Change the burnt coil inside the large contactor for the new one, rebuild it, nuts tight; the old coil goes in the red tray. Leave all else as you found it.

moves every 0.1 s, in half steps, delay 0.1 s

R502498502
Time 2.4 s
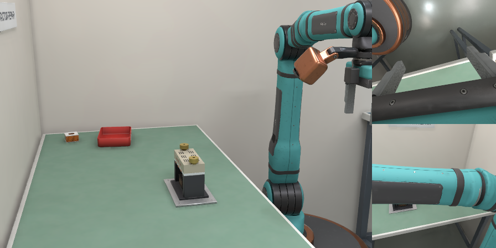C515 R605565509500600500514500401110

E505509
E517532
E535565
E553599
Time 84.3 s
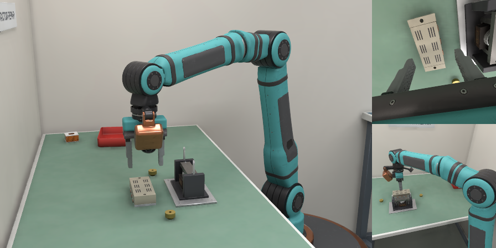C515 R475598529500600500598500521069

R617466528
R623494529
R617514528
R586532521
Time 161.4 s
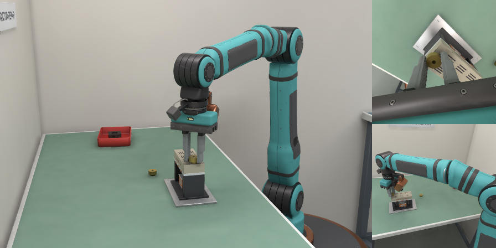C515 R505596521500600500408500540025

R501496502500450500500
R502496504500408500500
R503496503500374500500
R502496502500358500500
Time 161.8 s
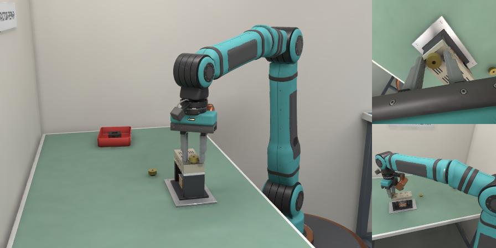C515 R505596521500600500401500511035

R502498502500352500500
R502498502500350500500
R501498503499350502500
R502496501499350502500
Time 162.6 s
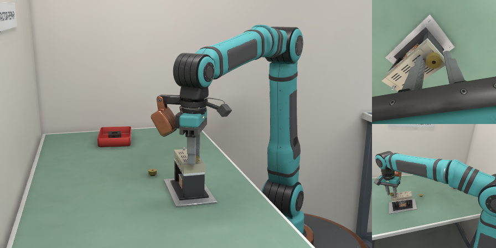C515 R505596521500600500496500400035

R502498502500350502500
R501496502499350502500
R501496503499350502500
R502496501500350500500
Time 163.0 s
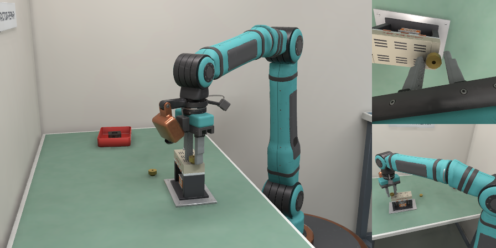C515 R505596521500600500571500430035

R501498502500350500500
R501498502500350500500
R503498503500350500500
R502496504500350500500
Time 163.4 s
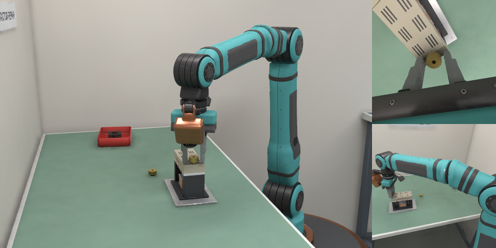C515 R505596521500600500600500505035

R502496502500350500500
R501496503500348500500
R502498501500348500500
R501498501500350500500
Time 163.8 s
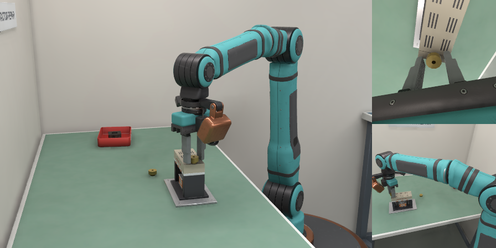C515 R505596521500600500563500577035

R501498502500350500500
R501498502501350502500
R502496502500350502500
R502496502500356502465
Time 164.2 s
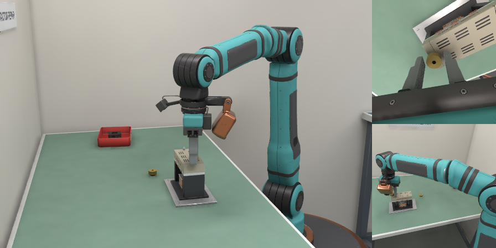C515 R505596521500600500486500599035

R501496502500394500500
R501498503500444500500
R502498501500518500500
R502498501500582500500
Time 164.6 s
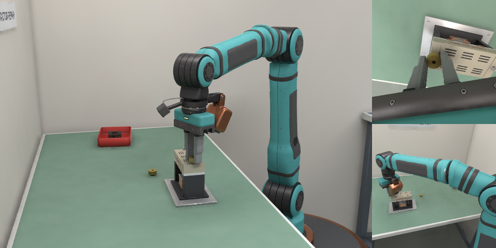C515 R505596521500600500437500578025

R502498501500624500500
R502498501500642500500
R501498503500648500500
R502498502500650498500
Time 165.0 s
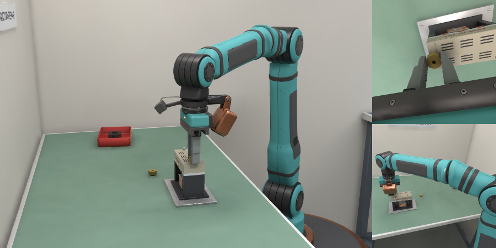C515 R505596521500600500496500600025

R502498502500652498500
R502498501499652498500
R501498502499652498500
R501498502499652498500
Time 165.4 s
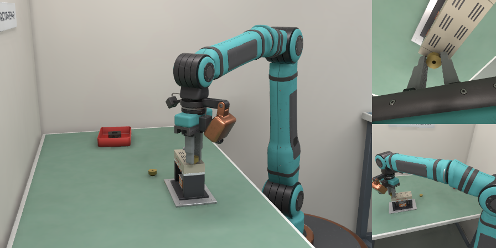C515 R505596521500600500571500570025

R502498501498652499500
R501498503500652500500
R501498502500652500500
R502498502500652500500
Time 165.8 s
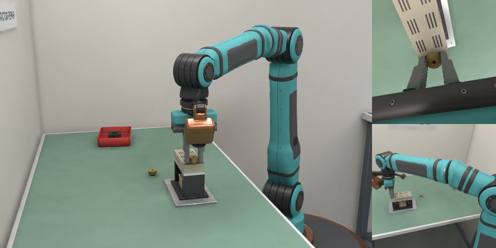C515 R505596521500600500600500494025

R502498502500650500500
R503498501500650500500
R502498503499650498500
R503498503499652499500
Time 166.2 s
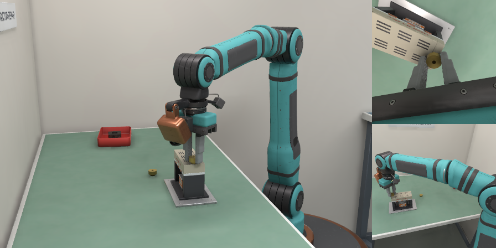C515 R505596521500600500563500422025

R503498502498652499500
R501498503498652499500
R502498502498652500500
R502498502498652500500
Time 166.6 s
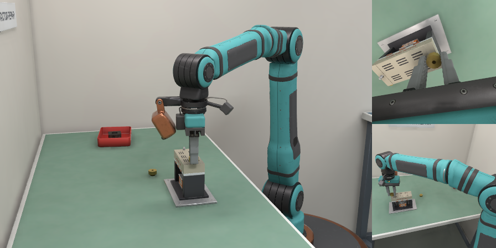C515 R505596521500600500485500401025

R502498501500652500500
R503498501500652500500
R501498502500652500500
R502498501500650500500
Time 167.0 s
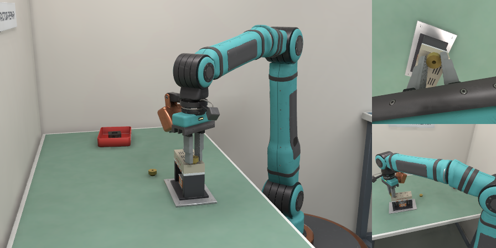C515 R505596521500600500416500445024

R502498501498650499500
R501498502498644499500
R502498502498606500500
hold
